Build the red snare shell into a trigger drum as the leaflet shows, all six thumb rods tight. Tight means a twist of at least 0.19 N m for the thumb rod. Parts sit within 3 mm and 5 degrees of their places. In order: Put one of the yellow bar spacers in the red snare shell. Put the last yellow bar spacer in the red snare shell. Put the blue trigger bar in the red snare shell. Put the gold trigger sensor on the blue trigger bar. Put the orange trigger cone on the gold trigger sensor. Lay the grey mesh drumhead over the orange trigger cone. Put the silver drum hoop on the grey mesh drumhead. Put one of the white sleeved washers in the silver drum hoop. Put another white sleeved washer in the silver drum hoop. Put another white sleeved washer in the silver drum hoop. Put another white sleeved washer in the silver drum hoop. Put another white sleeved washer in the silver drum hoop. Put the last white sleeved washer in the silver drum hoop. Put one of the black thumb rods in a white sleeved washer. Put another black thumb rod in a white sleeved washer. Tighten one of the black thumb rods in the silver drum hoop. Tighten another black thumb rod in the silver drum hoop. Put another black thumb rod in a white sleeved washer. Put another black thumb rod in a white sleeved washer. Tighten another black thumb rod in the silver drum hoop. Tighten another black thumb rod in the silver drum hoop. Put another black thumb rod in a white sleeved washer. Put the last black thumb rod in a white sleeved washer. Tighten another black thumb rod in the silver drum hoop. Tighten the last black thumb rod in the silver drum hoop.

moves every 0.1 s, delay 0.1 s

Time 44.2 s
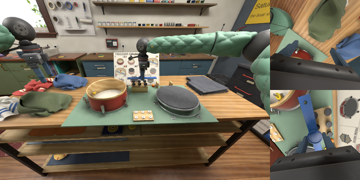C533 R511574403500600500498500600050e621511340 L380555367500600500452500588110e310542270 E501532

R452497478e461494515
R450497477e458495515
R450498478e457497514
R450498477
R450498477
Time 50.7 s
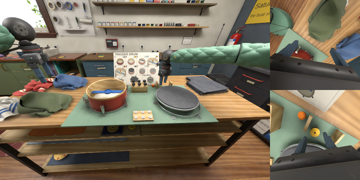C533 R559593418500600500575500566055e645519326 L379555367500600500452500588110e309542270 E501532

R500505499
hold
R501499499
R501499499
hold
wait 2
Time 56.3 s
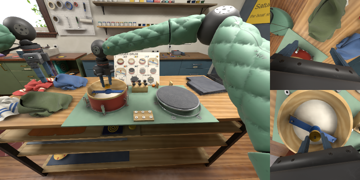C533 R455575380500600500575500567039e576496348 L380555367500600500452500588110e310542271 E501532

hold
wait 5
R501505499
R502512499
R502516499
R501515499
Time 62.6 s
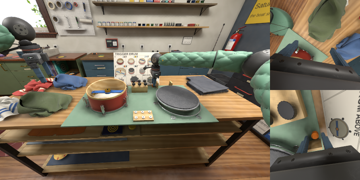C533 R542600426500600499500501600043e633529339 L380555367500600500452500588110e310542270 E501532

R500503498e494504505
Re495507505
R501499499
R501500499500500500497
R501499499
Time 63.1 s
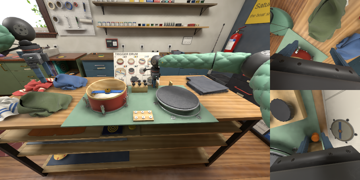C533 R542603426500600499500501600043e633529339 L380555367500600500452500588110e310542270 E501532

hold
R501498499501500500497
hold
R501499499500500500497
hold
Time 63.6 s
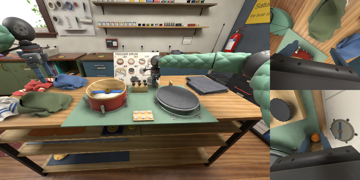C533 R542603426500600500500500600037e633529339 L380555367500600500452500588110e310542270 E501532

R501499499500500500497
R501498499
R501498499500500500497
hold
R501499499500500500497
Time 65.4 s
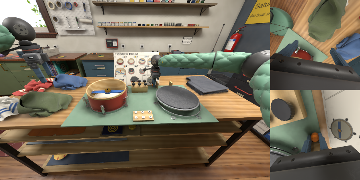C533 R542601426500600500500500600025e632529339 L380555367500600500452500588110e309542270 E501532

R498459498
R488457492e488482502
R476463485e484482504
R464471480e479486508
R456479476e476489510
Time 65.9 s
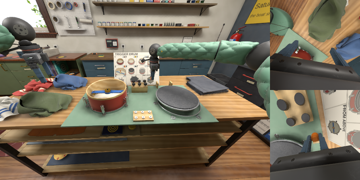C533 R535582423500600500500500600025e630520338 L379555367500600500452500588110e309542270 E501532

R453484473e473489511
R452487472500499501500e472491512
R452488472
R451488472
R451489472500500500500
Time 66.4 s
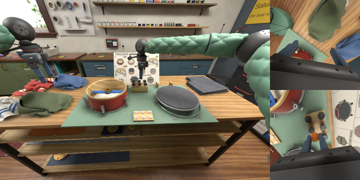C533 R509575409500600500499500600025e619513342 L380555367500600500453500588110e310542270 E501532

R450490472e462491512
R451491472e461491511
R451492472e461493511
R452494472500499501500e460496512
R450497471e457498512
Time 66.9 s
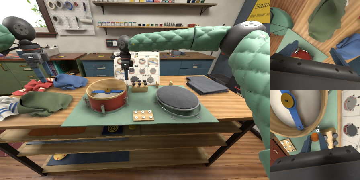C533 R483571395500600500499500600025e602507346 L380555367500600500452500588110e310542271 E501532

R452499472e456498510
R453499473
R461499477
R470501482
R482501488
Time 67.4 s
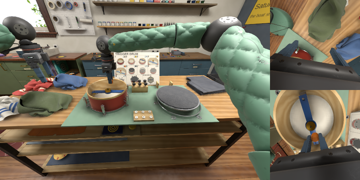C533 R460571383500600500498500600025e583503350 L380555367500600500452500588110e311542271 E501532

R491501493500499500500
R496501496
hold
hold
hold
R501499499
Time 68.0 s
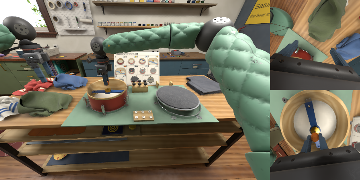C533 R455572380500600500497500600025e578503351 L380554367500600500452500588110e310542271 E501532

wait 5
R501507499
R502515499
R502518499
R501515499
R500511498
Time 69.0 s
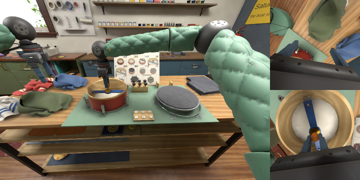C533 R455577381500600500497500600025e578506352 L380554367500600500452500588110e310542271 E501532

R501509498
hold
hold
hold
R501499499
R501499499500500500511 L503498499500500500460
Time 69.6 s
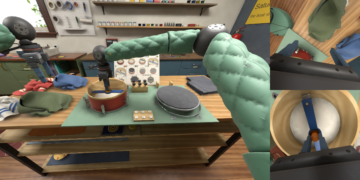C533 R455582380500600500497500600025e578508353 L380554367500600500452500588110e310542271 E501532

L510500499500501500460
R501497499500500500535 L520502500500502500460
R501490499e495497500 L535504501500503501480
R503482499 L546505502501504501500
R511479499 L555506503501505500500
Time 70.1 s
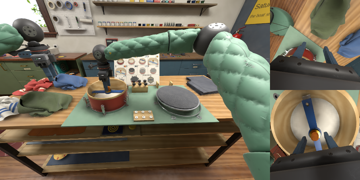C533 R455580380500600500497500600060e578508353 L390557367499600500455500589061e312540275 E501532

R522483499 L557508502500505500500e516489536
R538487499 L558508503500505500500e519487538
R550492499 L556506503500505500500e520488538
R557495498 L558507503500505499500e522488539
R557498498 L557507502500505499500
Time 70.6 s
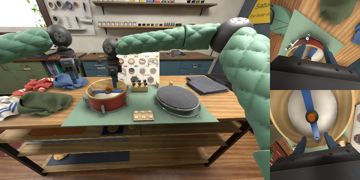C533 R472573380500600500497500600060e592504348 L419561369499600500464500593061e321533293 E501532

R557501498 L555508502500505500500
R558502498e548509485 L555508503500505500500
R558503498e547510483 L557508503500505499500
R557504498e544511482 L556507502500505499500
R558505499e545513480 L557507502500505500500
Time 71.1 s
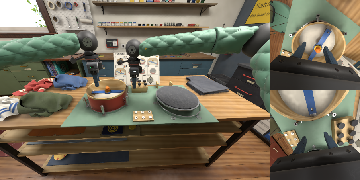C533 R501575379500600500497500600060e618507339 L448566370500600500472500596061e334527313 E501532

R559505499e546514477 L557507503501505500500
R558505498e543516477 L557508503501505499500
R556505498e541516476 L555508503500505499500
R557505499e541515473 L556508503500505500500
R557506499 L556509503500505500500
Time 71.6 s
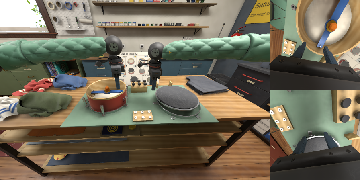C533 R531578379500600500497500600060e642513325 L477571372500600500481500598061e355523333 E501532

R557506498 L555511502500505500500e548501533
R556505498 L554513502501504499500e548501530
R555504498 L553514503501504499500e549505529
R556505499 L553516503500505499500e551508528
R557506499 L552518503500505500500
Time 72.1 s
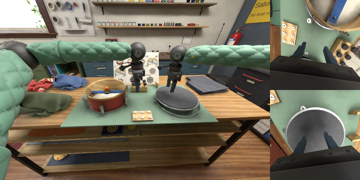C533 R561582378500600500497500600060e662521307 L506578374500600500489500599061e379522349 E501532

R555506499e526518469 L550517503501504500500
R555504498e524517469 L544514502500504499500
R554504498e522516469 L535511501500504499500
R553505498 L523507501
R548504499 L513504500
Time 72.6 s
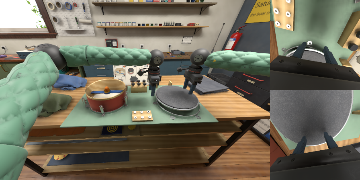C533 R590586377500600500497500600060e676530288 L528586375499600500497500600061e402525358 E501532

R537503499 L506501499
R526502499 L503500499500501500500
R517500499
R511499499
R505499499
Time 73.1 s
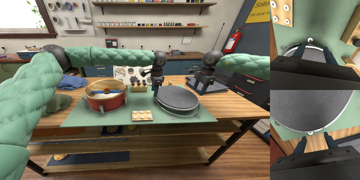C533 R606587377500600500497500600060e682536277 L531587375499600500498500600061e406526360 E501532

hold
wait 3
R498498499 L499499499
R497497499 L498499500
hold
L498499499
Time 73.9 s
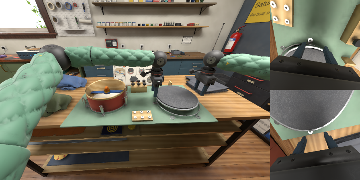C533 R607588377500600500497500600060e683537276 L531588375499600500498500600061e406526360 E501532

hold
hold
R499505499e498500505 L499505499
R499512499e499502504 L499512499
R499516499e500504503 L499517498
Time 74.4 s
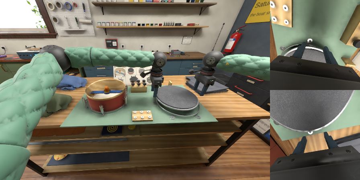C533 R607589377500600500497500600060e683537276 L531589375499600500498500600061e406527360 E501532

R499516499e499506505 L500516498
R497512498e498503506 L502511498
R494506498 L504506499
R492501498 L506502499
R492499499 L506500499
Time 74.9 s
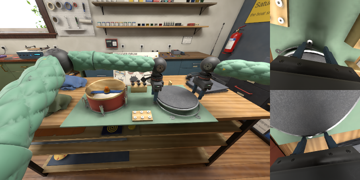C533 R605596377500600500497500600060e683538277 L533596375499600500498500600061e407530361 E501532

R494498499
R495498499
R495498499500500501500
hold
R495497499 L502497499
R492491499 L499491499
R486484499 L493484499
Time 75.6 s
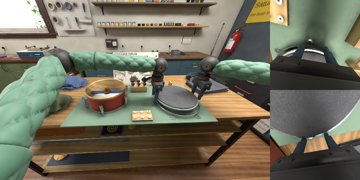C533 R605596377501600500498500600060e682538278 L533596375499600500497500600061e408530362 E501532

R473478499 L480478499e482493494
R459475499 L466475499e470492490
R450475500 L457475500e462494487
R445475501 L453476500e458497485
R445476501 L452476500e458498483
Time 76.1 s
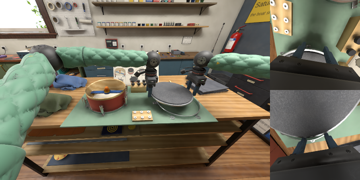C533 R591587377501600500498500600060e677532286 L520587376499600500498500600061e395526357 E501532

R446477500 L453477500e460499482
R446478500 L453477499e459500480
R446478500 L453479499500500499500e460501479
R450483500 L457483500e466503481
R453488500 L460488500e468506482
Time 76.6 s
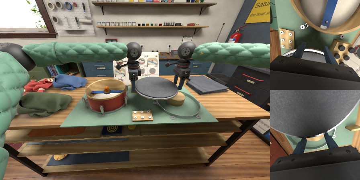C533 R566576378501600499498501600061e666521302 L495576376499600500497500600061e373523346 E501532

R453494500 L460494499e468508481
R448496500 L455496500e465511478
R442497500 L449498500e462513474
R440497500 L447498500e463512472
R440498500 L447498499
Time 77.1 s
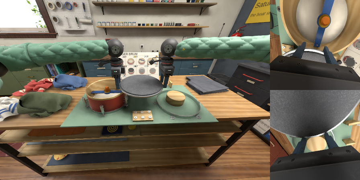C533 R543574379501600499498501600061e651514316 L471574377499600501497499600061e353526333 E501532

R441498500e455491534 L448498499
R442498500e454492532 L449498500
R442498500e452493531 L449497500
R442498500e451497530 L449498500
R443498500e451498528 L450498500
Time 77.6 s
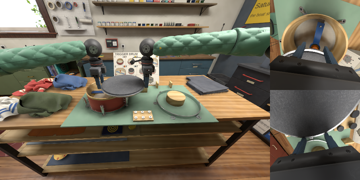C533 R515574380501600499498501600061e630508332 L443574378499600501498499600061e335532316 E501532

R450498500e456499523 L457498499
R458498500 L465497499
R470498500 L477497499
R480498499 L487497499
R488498499 L495498499
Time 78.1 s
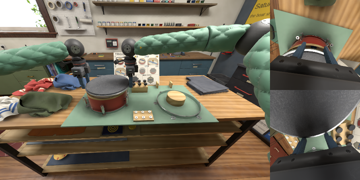C533 R493574381501600499498501600061e612505342 L421574379499600500497499600061e324537301 E501532

R491498499 L498498499
R493497499
L502497498
hold
hold
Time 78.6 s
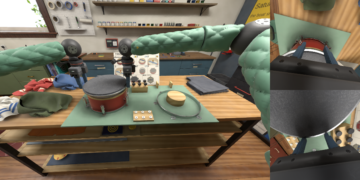C533 R490574381501600499498501600061e609505343 L418574379499600501497499600061e323538299 E501532

hold
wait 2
R498503499 L505503498
R499508499 L506508498
R499510499 L506510498
R498508498 L505508499
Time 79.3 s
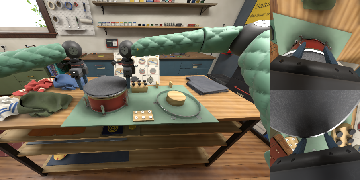C533 R490576381501600499497501600061e609506343 L419577379499600501497499600061e323538300 E501532

R498506498 L505506498
R498505498 L505505498
R498505499 L505504498
R497504499 L504504499e502501504
R497502499 L504502499e502501504
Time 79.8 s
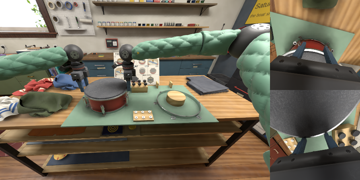C533 R490581381501600499497501600061e610508344 L419581379499600501497499600061e323540300 E501532

Le502500504
hold
hold
R501499499 L501498498
R504499499 L498498498
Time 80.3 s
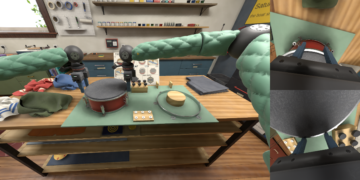C533 R490581381501600499498501600061e610509344 L419581379499600500497500600061e322540299 E501532

R507498500 L495498499
R507496500 L494497499
R505490499 L497489499
R504483499e498494498 L501482498
R510482498 L511479498
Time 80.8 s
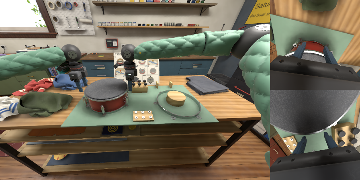C533 R492579381500600500498500600060e612509343 L417579379500600500498500600061e321540297 E501532

R520485498 L522482497
R536494497 L538488496e517490526
R549500497 L550493496e523488533
R556505496500499500500 L557496495500499500500e528486537
R557507496 L558497494
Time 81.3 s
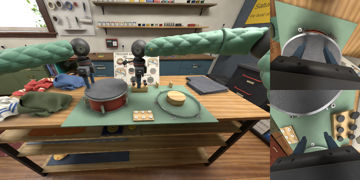C533 R509575380500600500497500600060e624508336 L434573378500600500498500600061e328535307 E501532

R555507496e541515478 L556498494
R555507496e540513475 L556499494
R556507495500499500500 L557499494500499500500
R557508496 L558498494e540491538
R557508496 L558498494e542490536
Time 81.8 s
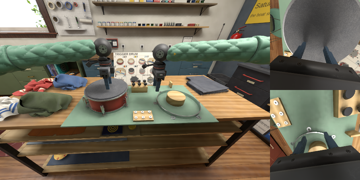C533 R537580378499600500496500600060e647514321 L463573375499600500496500600061e345528325 E501532

R556507496 L558498494e544491535
R556507496500499499500 L557500494500499499500e547494534
R556508496 L556503495e547496532
R555508496 L554510495e548501531
R554507496 L552516495e547504529
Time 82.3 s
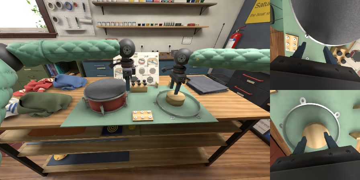C533 R567585376500600500495500600060e666523303 L492574372500600500495500600061e367522342 E501532

R553508496500499500500 L549523495500499500500e546508527
R553510496 L547526495e546511525
R554512496 L548528495e547513524
R550513496 L547525495
R541511497 L541522495501499499500
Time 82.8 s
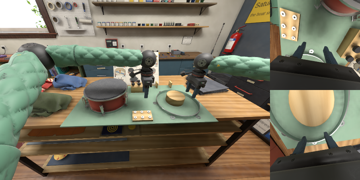C533 R595591374499600500494500600060e679534283 L518587369499600500494500600061e391524355 E501532

R530509497500499499500 L533518496
R519505498 L522513497
R511502498 L514508498
R505500499 L507503499
R502499499 L503501499
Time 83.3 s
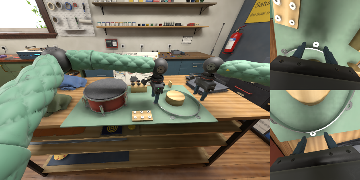C533 R607595374500600500493500600060e684540273 L532595368500600500493500600061e406529361 E501532

hold
R500499499
hold
hold
R499504499 L500504499e505503502
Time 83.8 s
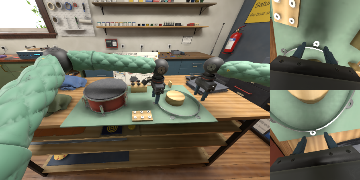C533 R608596374500600500493500600060e684540273 L533596368500600501493499600061e407529361 E501532

R499510498 L500511498
R500515498 L500515498
R499515499e499502504 L500515498
R496511499 L502511499
R493504498 L505505499
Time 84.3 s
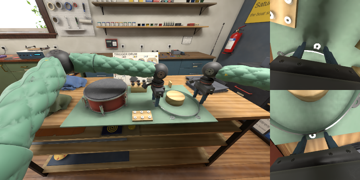C533 R608602373500600500493500600060e685541273 L533602368500600500493500600061e408532362 E501532

R492500498 L506500499
R493499498 L506499499
R495498499
L503498500
hold
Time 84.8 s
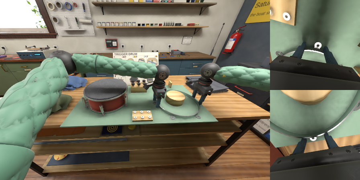C533 R606603373501600500494500600060e684541274 L535603368499600500493500600061e410533363 E501532

hold
R492491498 L500490500
R487482498500500501500 L495482502500501499500
R475473497500502501500 L483473504500502499500e485492495
R464469496500503501500 L472469506500504499500e475491492
R457467495501503501500 L465467507500504498500e468491489
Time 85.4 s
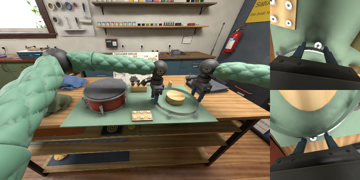C533 R601597373501600500497500600060e683539276 L529596369498600500496500600061e406530361 E501532

R454468495501504501500 L462469507500505498500e468494488
R454469495500504501500 L462469508500505499500e467495487
R453468496500504502500 L461469509500505499500e468496486
R453470496500504502500e479478529 L462470508500505499500e468496485
R451471495500504501500e476476530 L460471508500505499500e467497484
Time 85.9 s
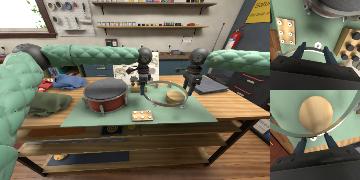C533 R580582371501600500506500600061e676529287 L509582374499600500505500600061e387524353 E501532

R450474495500504501500e474477531 L459475508500505499500e468500484
R448479495501505501500e472480532 L457479509500505499500e468503484
R447485495501505501500e471482533 L457485509500505499500e468507483
R445491495500505502500e468483535 L455491509500506499500e467510482
R444494495500505502500e466485536 L455495509500506499500e468511481
